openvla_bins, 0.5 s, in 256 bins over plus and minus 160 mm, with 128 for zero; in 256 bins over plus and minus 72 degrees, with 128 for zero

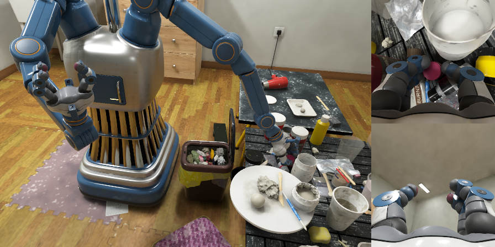R -271 -112 555, 11 -66 -74, -91 23 -34, 52, tips 0 -38 116, 15 36 117, -15 37 117. L 440 140 1059, 61 72 32, -50 67 -55, 24, tips 0 26 116, 16 -14 113, -15 -28 117. Camera 777, 1 -81 -59

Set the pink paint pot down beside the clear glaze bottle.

128 128 128 128 128 128 117 128 128 128 128 128 128 128 128 128 97 83 106 128 128 128 83 128 132 129 128 116 131 128 127 128
